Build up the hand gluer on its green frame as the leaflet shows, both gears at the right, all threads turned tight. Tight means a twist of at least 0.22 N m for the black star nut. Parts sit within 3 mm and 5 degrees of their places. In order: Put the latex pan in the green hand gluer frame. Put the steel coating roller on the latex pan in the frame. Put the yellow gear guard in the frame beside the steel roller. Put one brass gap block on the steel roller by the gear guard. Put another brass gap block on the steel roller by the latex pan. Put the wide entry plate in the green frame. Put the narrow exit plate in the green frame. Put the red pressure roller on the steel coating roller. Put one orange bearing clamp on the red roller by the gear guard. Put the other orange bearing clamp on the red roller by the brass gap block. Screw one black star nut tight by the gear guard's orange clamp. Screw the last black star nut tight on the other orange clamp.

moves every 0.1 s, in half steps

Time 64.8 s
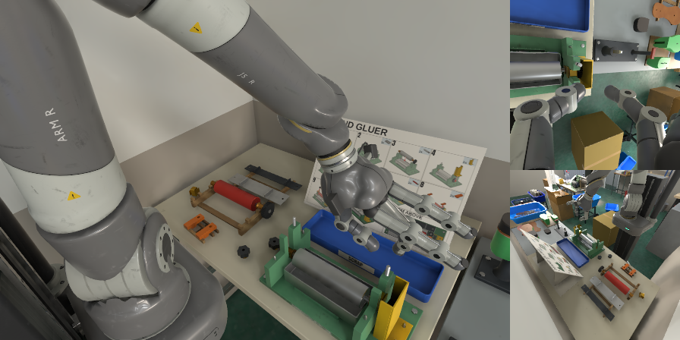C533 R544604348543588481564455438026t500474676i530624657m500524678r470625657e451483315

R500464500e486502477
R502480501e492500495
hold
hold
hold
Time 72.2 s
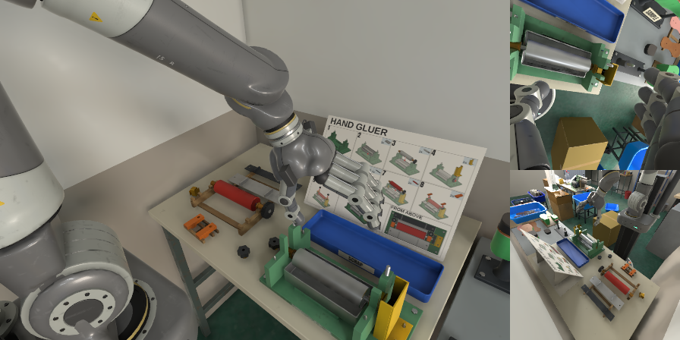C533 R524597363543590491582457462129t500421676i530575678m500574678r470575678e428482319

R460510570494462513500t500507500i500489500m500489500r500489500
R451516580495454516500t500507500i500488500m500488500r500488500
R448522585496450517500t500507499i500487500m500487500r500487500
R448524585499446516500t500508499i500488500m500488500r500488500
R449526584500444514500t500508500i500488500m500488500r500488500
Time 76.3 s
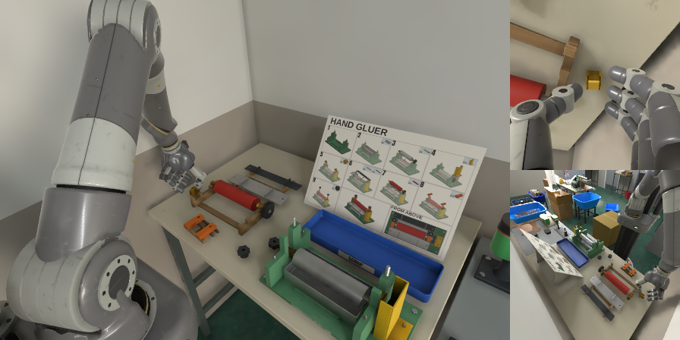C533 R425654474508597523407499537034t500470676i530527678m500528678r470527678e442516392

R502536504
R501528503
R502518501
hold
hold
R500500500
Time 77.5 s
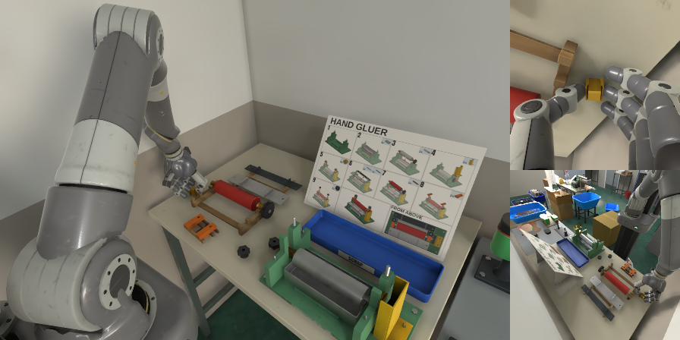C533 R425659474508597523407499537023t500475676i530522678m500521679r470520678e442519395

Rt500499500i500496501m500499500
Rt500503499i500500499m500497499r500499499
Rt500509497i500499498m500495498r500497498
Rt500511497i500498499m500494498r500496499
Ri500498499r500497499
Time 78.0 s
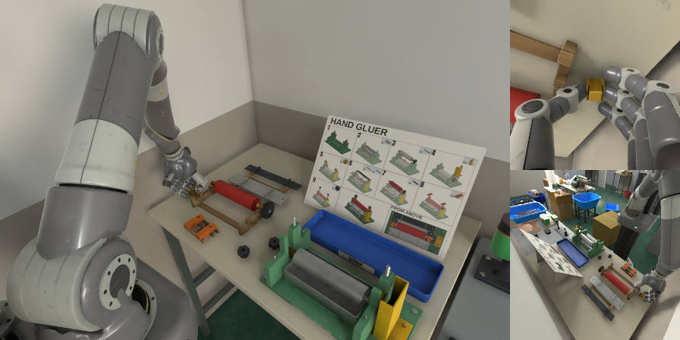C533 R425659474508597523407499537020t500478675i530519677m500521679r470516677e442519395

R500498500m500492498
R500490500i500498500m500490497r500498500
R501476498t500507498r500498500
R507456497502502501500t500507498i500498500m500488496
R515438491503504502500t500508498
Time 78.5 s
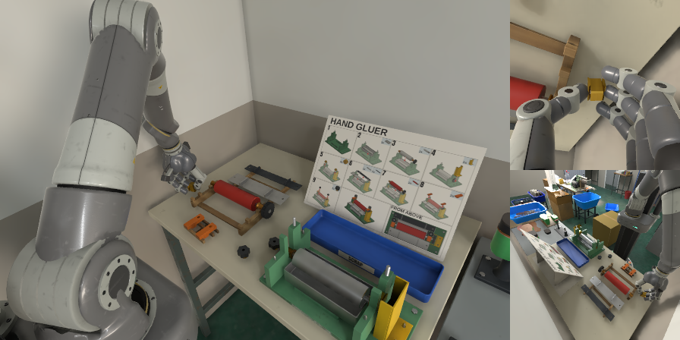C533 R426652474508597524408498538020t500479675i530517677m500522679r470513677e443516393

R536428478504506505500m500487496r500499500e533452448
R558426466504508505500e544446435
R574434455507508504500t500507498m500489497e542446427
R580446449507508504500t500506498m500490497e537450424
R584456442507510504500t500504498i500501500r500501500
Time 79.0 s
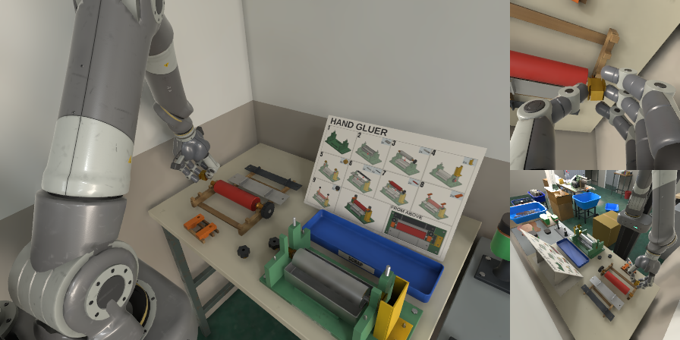C533 R443635463506595529411492544020t500479675i530516677m500523679r470513677e452502375

R585462441505510503500t500503499m500491497
R586466436502510501500r500502500
R582468434500510500500m500489497
R579472432498510499500t500505498
R575472427497510498500t500506498r500499500
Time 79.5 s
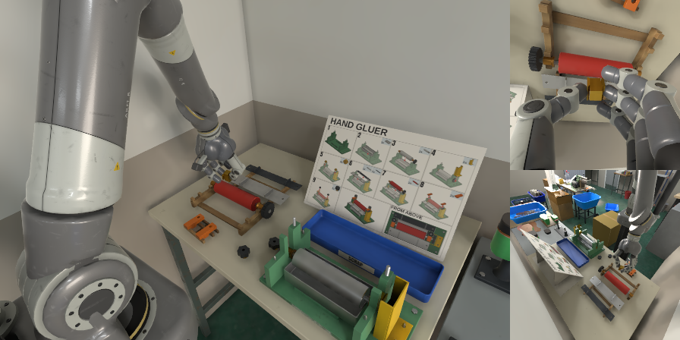C533 R466626445508595531415491553020t500478676i530517677m500521679r470514677e457492355

R573472423495510497500
R571474422495510497500
R568474420492510497500
R564474418492510497500
R562476414492510497500
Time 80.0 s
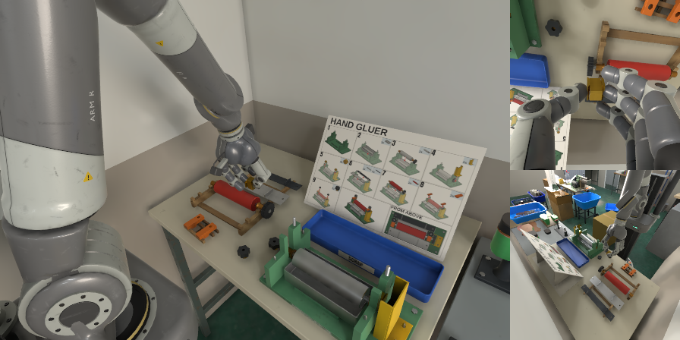C533 R485619422514596525420495560020t500478676i530517677m500521679r470513677e452486338

R559478412492508497500
R556480408494508498500t500505498r500501500
R555484407496508500500
R550492406496508500500
R546504409494508501500
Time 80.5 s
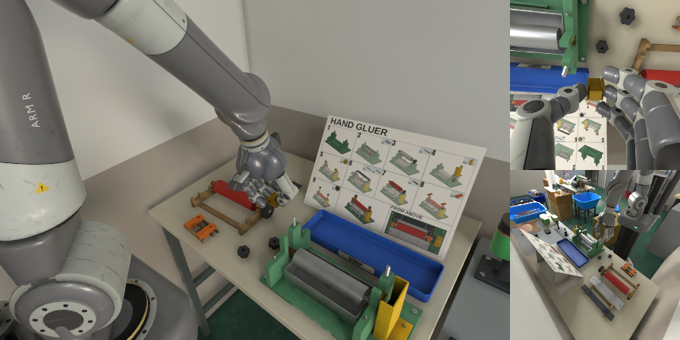C533 R499615397516597520425499566020t500477676i530517677m500521679r470514677e441483328

R536518425497506501500t500507498m500490496r500499500
R526526445498504499500i500499500
R514530466498504499500
R504526486
R500514496
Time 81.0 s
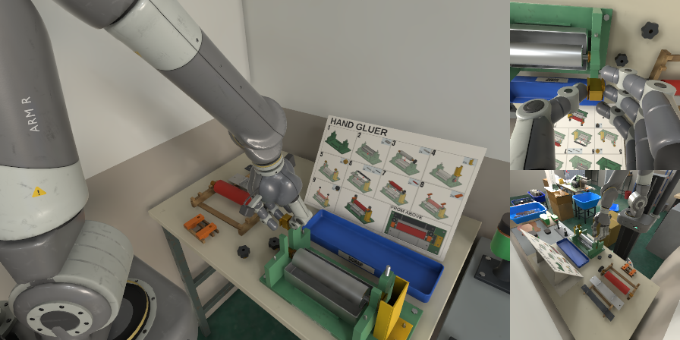C533 R504622386516597519427499569020t500478676i530517677m500521679r470513677e444483327

hold
Rt500506498i500501500
hold
R500502500r500501500
R500508500501500503500
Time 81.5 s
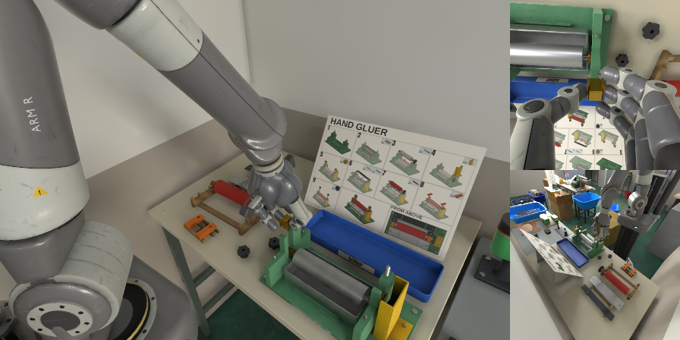C533 R504623386516597518427499569020t500478676i530517677m500521679r470513677e444483327

R501516498501500506500
R503528499502498504500
R501538498
R498540499502500501500t500507498i500499500m500489496r500499500
R500536500
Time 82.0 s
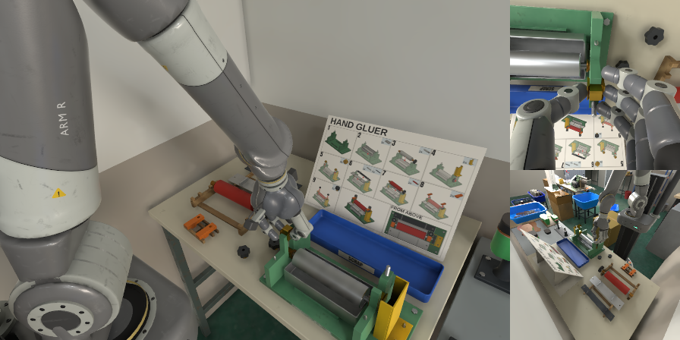C533 R504632386513597520427496568020t500478676i530517677m500521679r470514677e454485329

R500532500500500500500
R500530500r500497499
R502526501
R503518499
R503516499
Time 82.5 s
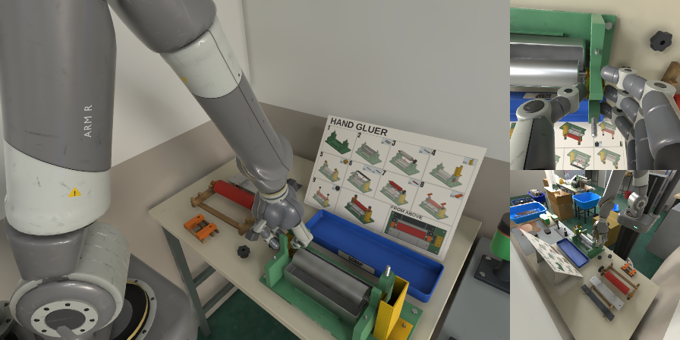C533 R504639386513597520427496568020t500477676i530517677m500521679r470516677e461488332

R502514501
hold
hold
hold
R503502499t500504499m500495498r500498499
Rt500501500m500499500r500499500
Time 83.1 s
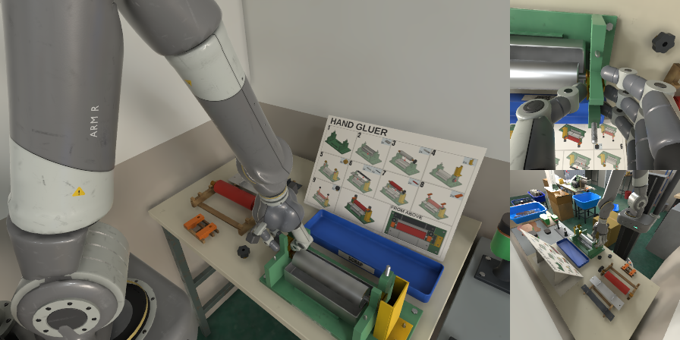C533 R504640386513597520427496568021t500477676i530517677m500522679r470517677e462488333

R502500501t500498500i500502500m500501500r500501500
Rt500497500i500503500m500502500r500503500
Rt500496500i500505500m500504500r500504500
Rt500494500i500506500m500505499r500507500
Rt500493500i500506501m500503499r500507500
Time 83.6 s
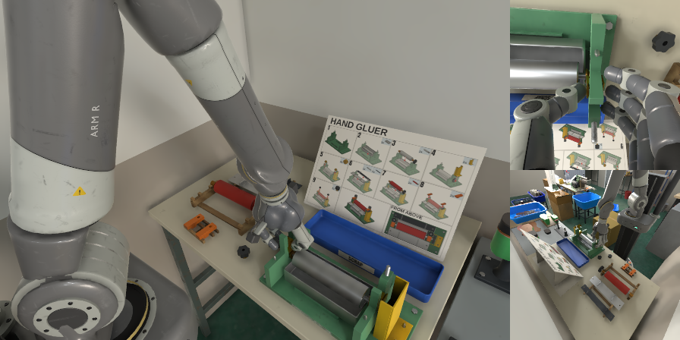C533 R504640386513597520427496568028t500475675i530522677m500526679r470522677e462488333

R501500498t500492500i500505501
Rr500503501
Rt500492502
R501498498
R500490500
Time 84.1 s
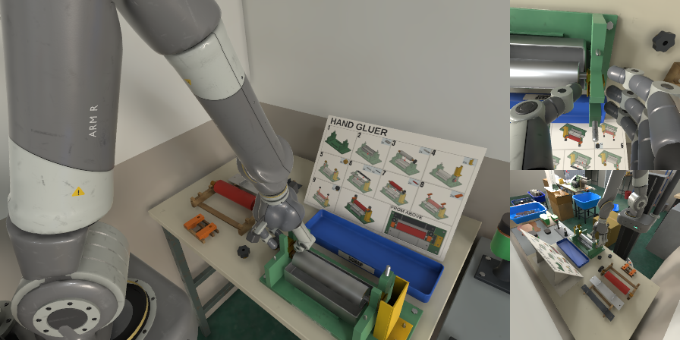C533 R504639386513597520427496568035t500468676i530526678m500527678r470526678e462488333

R500478500
R498462499t500503500
R498452499t500504500
R500450500
R502458501
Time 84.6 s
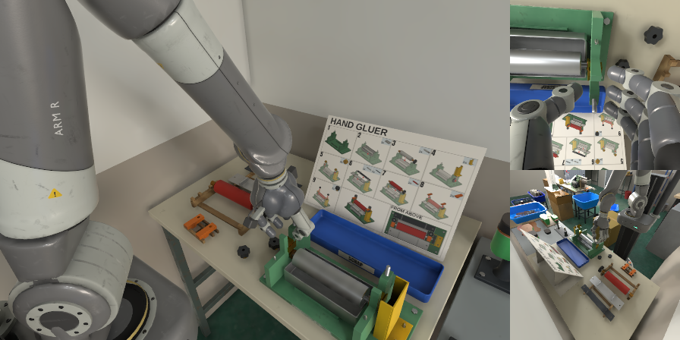C533 R504628386514597520427496568033t500470676i530526678m500527678r470526678e452485328

R502470501
R500484500
hold
hold
hold
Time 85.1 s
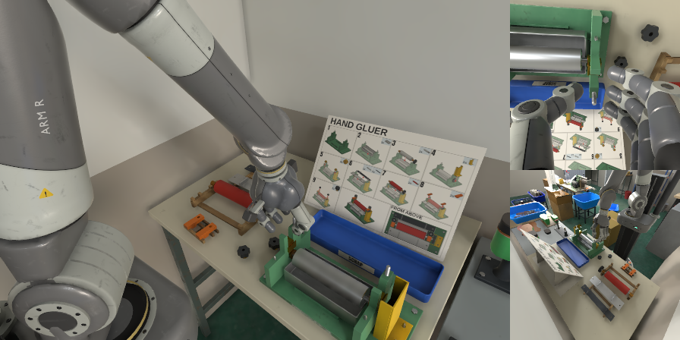C533 R504625386513597520427496568033t500471676i530526678m500527678r470526678e448484327

R501490503t500493500i500509501m500508500r500508500
R497480508t500484500i500517501m500516500r500517500
R493470522497500501500t500477499i500524500m500523500r500523500
R490468541t500473500i500527500m500526500r500527500
R484478566499500497500t500471500i500528500m500528500r500528500
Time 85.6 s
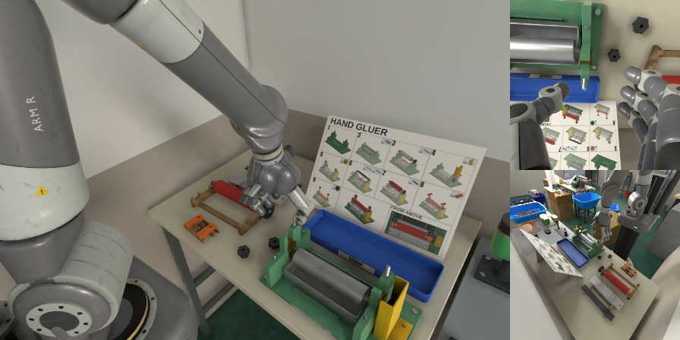C533 R503619393513597519427497568083t500446677i530553679m500553679r470553679e444483327

R477492585t500472500i500528500m500528500r500526500
R473506594505500496500t500478499i500520499m500520499r500520499
R473514599509498496500i500512499m500512499r500512499
R473520599511498498500t500492499r500506499
R472526596511498498500
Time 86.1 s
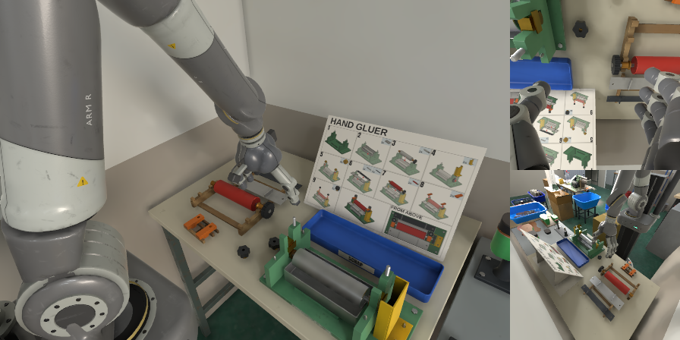C533 R495622419516596524426495568133t500421676i530578678m500578678r470578678e454486336

R473528594510498499500
R473528594508498503500
R473530594501498506500
R475532595496498507500e547544575
R474534597487498509500e547556582
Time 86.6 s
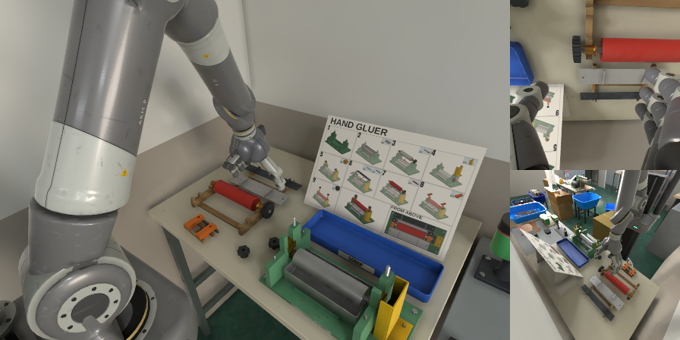C533 R488630445512596524426493567135t500419676i530578678m500578678r470578678e465495355

R475536595481498511500
R474540593478500512500
R476542586476500511500
R479540570480498509500
R487538551486500508500
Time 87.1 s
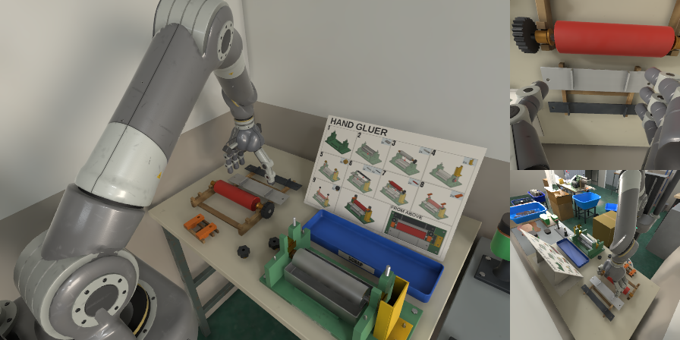C533 R481641467501600503426499567135t500419676i530578678m500578678r470578678e473517380

R493530529492500505500
R496522514497500501500
R497510505
hold
hold
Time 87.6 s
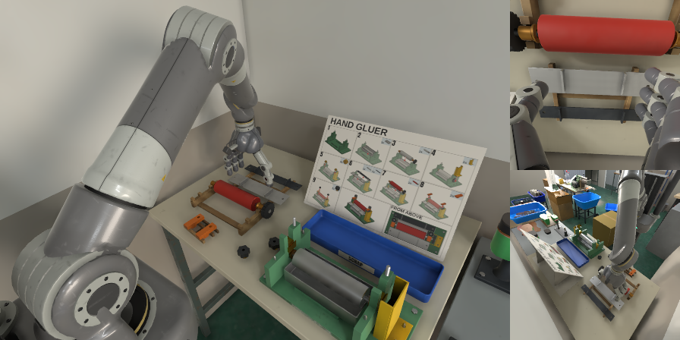C533 R480645470500600500426500567135t500419676i530578678m500578678r470578678e474524387

hold
hold
R502508501
R503516499
R504530498499500502500
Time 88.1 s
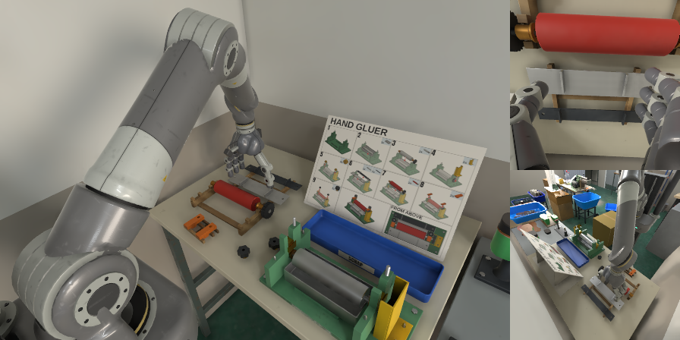C533 R481648470500600500426500567135t500419676i530578678m500578678r470578678e474524387

R504540498
R504544498
R502538501
R500526500
R500518500
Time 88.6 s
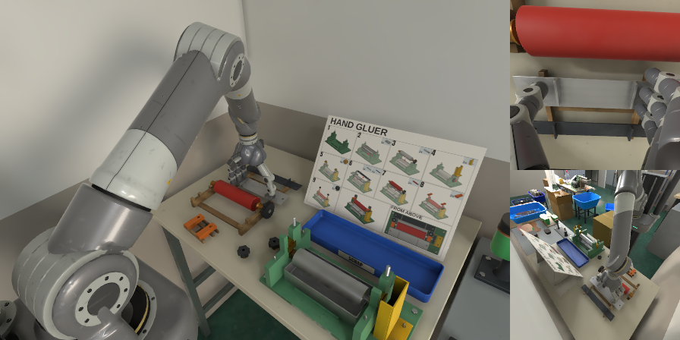C533 R481657470500600500426500567135t500419676i530578678m500578678r470578678e476530390

hold
hold
Rt500506500i500496500m500495500r500495500
Rt500514500i500488500m500488500r500487500
Ri500488500m500488500
Ri500488500m500488500r500488500
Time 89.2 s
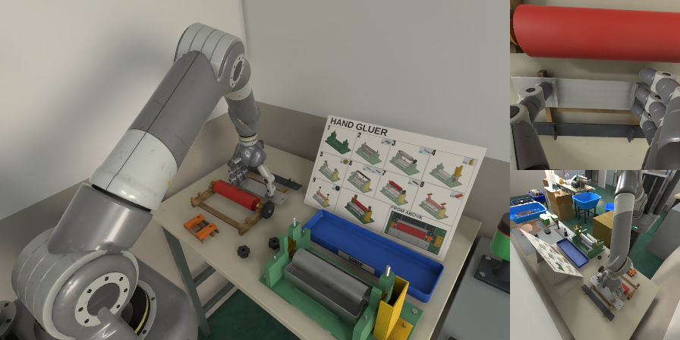C533 R481658470500600500426500567120t500427676i530568678m500571678r470571678e476530390

Rt500496500i500495500m500501500r500501500
R501502498t500500501i500499500m500496501r500496501
Rt500513503i500495501m500491502r500491502
Rt500526503i500489501m500484502r500484502
Rt500529501i500487500m500482501r500482501
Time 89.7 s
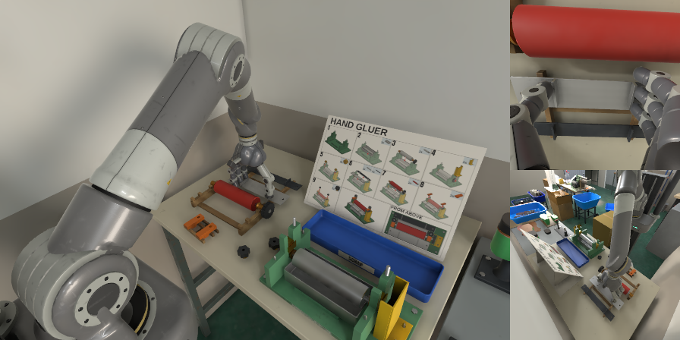C533 R481658470500600500426500567119t500427677i530560679m500570678r470570678e476530390

R500494500t500530500i500487500m500479501r500478501
R500482500500500500500t500530499i500491499m500477500r500477500
R502456501503500499500
R506434502506500499500t500528500i500498500
R523416498510500495500t500525501i500502501m500481501r500481501
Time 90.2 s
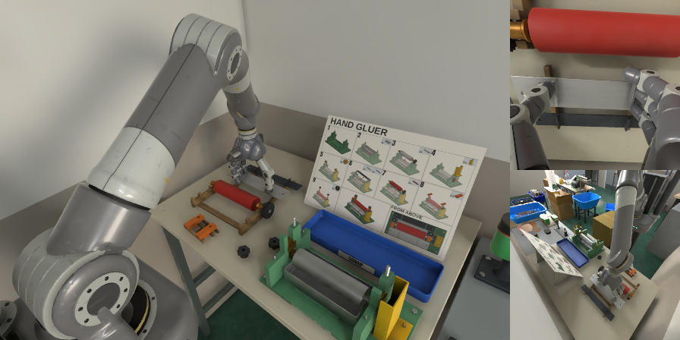C533 R482650470500600502426499567117t500429676i530546678m500570678r470569678e475525387

R541414491516500494500t500521501i500504501m500483501r500483501
R564430474520502491500t500517501i500506500m500485501r500485501
R580452456522502488500t500513501i500506500m500487501r500487501
R582464443520502487500t500512501i500506500m500488501r500488501
R576468432516500489500t500512501
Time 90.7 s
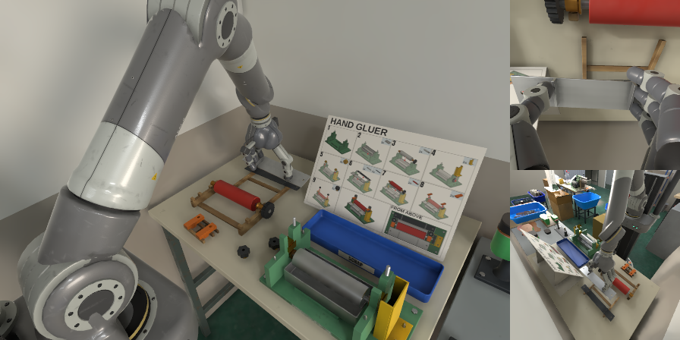C533 R500633462510598520426494567118t500427676i530554679m500569678r470569678e476509369

R567470424512500489500t500514501i500501500m500487501r500487501
R561472416506502490500t500517502i500499500m500486501r500486501
R551474409503502492500t500520502i500497500m500485501r500485501
R543476406499502494500m500484501r500484501
R538476403495502497500t500521501i500497500
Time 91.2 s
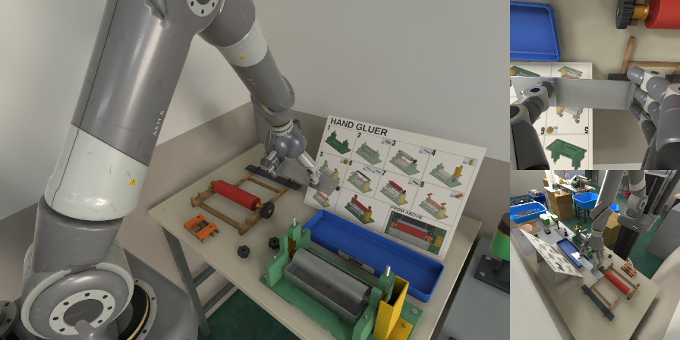C533 R516626439518595526426496567118t500427676i530553679m500569678r470569678e474498350

R532478402491502499500
R524478399489502502500t500520501
R520480399489502502500
R513480397489502502500t500518501i500501500m500485501r500485501
R507482396488502504500r500486501
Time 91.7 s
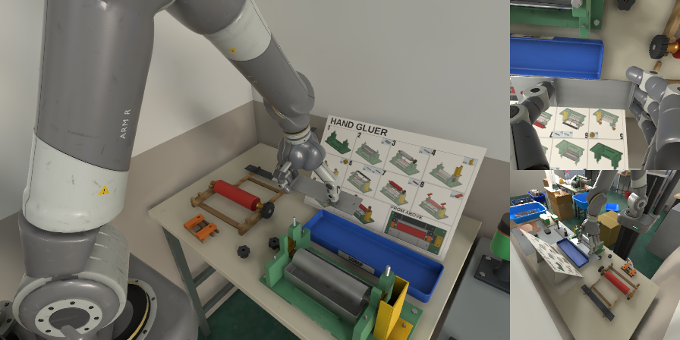C533 R522622414517597518427500568118t500427676i530552679m500569678r470569678e468491336

R500482396488502507500t500517501m500486501
R497482396488502507500i500501500
R493480396490502508500
R487480397490500508500
R483482397490500508500
